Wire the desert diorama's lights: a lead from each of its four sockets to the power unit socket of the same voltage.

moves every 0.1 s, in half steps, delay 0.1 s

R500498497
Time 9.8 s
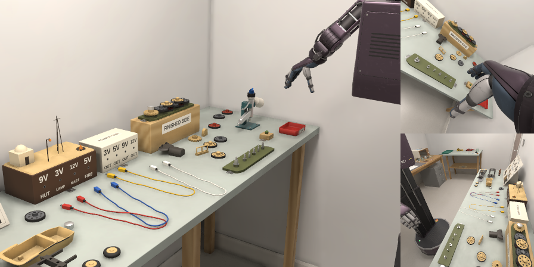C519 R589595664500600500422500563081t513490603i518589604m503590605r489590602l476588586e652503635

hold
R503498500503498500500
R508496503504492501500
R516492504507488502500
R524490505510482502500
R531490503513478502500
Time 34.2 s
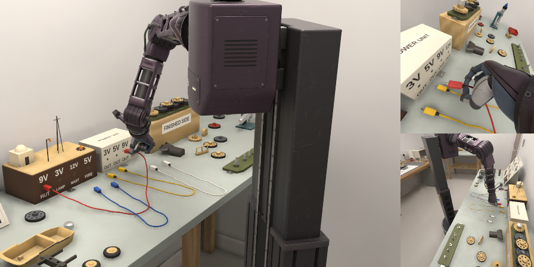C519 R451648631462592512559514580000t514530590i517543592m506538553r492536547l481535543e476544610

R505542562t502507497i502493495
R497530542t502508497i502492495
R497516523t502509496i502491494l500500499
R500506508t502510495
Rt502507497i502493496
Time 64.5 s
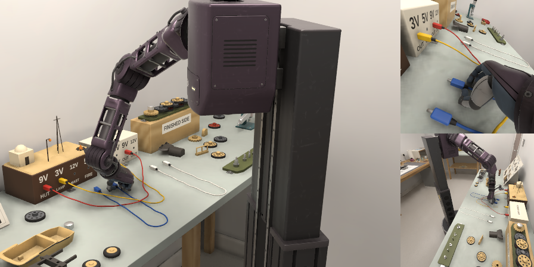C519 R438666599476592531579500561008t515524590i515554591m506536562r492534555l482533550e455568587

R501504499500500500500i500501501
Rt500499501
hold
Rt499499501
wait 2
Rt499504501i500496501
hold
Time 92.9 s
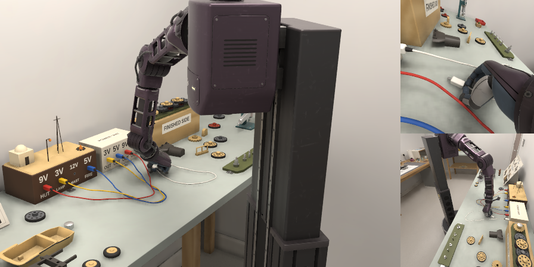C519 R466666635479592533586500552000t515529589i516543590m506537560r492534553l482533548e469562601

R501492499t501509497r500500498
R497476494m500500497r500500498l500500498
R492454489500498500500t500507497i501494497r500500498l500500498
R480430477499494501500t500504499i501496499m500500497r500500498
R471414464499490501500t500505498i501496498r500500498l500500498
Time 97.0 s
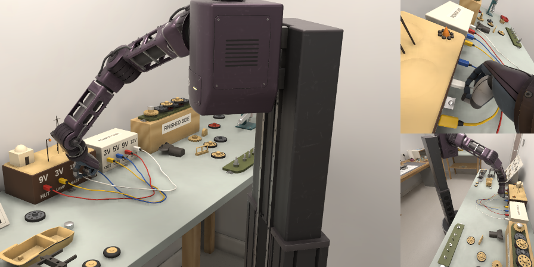C519 R410656597469594514571514569000t512532590i516545592m506538553r492536547l481535543e449563585

hold
R490498504t503508495i502490493r500500501l501500501
R494498503t503502498i501498497m500500503r500499503l501498502
R497498500t502495501i499507499m500500505r500498507l501498504
R501498499t502492502i498509500m500498507r500499505l501498506
Rt502491502i498510500m499499507
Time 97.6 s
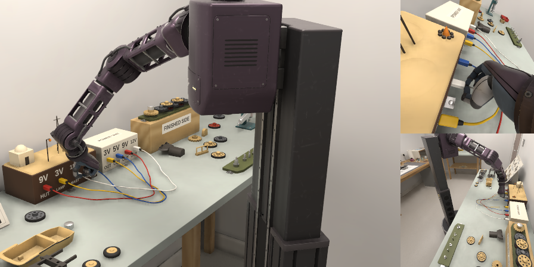C519 R410656597468594514571514569000t512531590i515548591m506538556r492534551l482533545e449562586

R503496497t503492501i499505500r500500502l500500503
R503490497t504493500
R506482494t501499499m500500501r500500502l500500501
R513470490t500502500i500499500
R521458488499498499500r500500501
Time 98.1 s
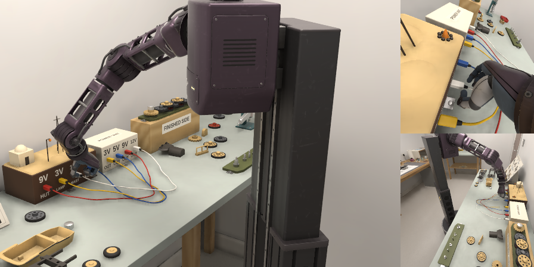C519 R411654597468594514571514569012t515522590i514556591m505536562r492534555l482533550e450560588

R533452482496492501500
R540454478493488501500
R540464475491488503500
R531476481493490501500
R519488488
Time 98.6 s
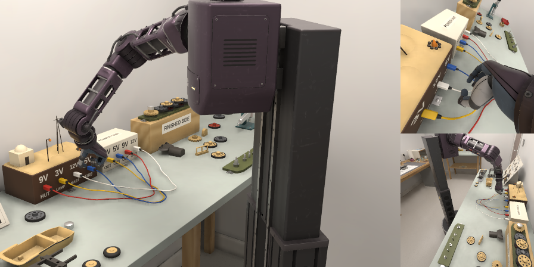C519 R419644592466594507565518574009t515524591i514555591m505536562r492534555l482533550e456552597

hold
hold
hold
hold
R516490487496492501500t498489501i498512500
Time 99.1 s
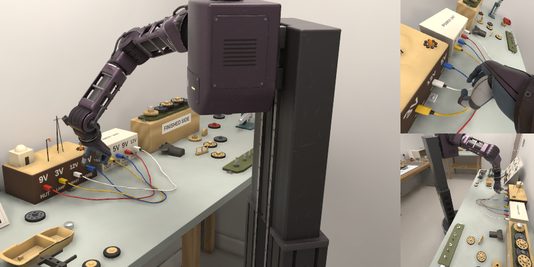C519 R420643591466594506564518574009t515524591i514555591m505536562r492534555l482533550e457551598

R536480476490486501500t496487500i498515500
R566462461482474501500t497487500
R588450447476466501500
R601442438473462501500t501497500
R600444436472462500500
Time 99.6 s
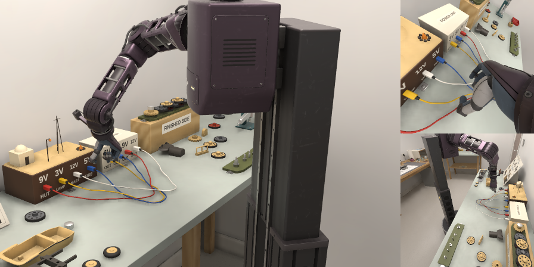C519 R433635582466593488549529582031t512510591i513570591m505536562r492534555l482533550e469544607

R580454447477470500500
R556468463484478498500
R527484479492488497500
R509496492496496499500
hold
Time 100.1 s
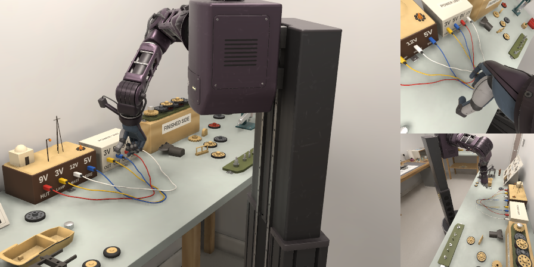C519 R448627573471590468533541585031t513510591i513570591m505536562r492534555l482533550e477538612

hold
hold
hold
hold
hold
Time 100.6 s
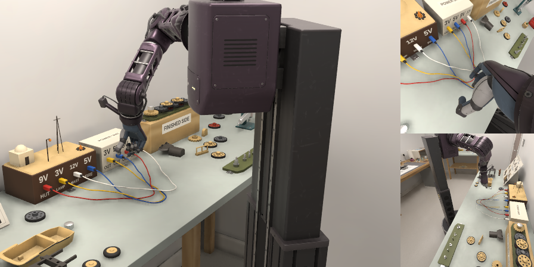C519 R448627573471590468533541585031t513510591i513570591m505536562r492534555l482533550e477538612

hold
hold
hold
hold
hold
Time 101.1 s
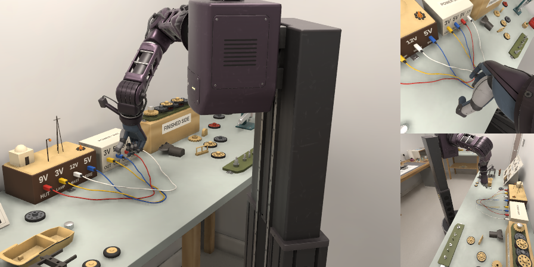C519 R448627573471590468533541585031t513510591i513570591m505536562r492534555l482533550e477538612

done
